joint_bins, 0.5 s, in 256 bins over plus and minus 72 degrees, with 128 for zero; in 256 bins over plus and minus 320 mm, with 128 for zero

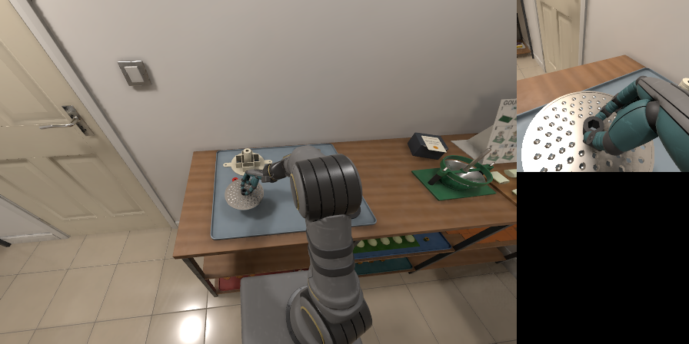R joints -22 23 -25 115 78 55 -73, 457 157 95, -29 49 -82, 86 51 0, 8, tips 13 24 104, 13 52 105, 6 37 53. Torso joints 488. Base. Head -6 47. Camera 19 151 660, 68 -7 -73, -10 -99 0

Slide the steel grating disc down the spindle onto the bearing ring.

128 128 128 128 128 128 128 0 128 128 128 128 128 128 128 128 128 128 128 120 128 128 128
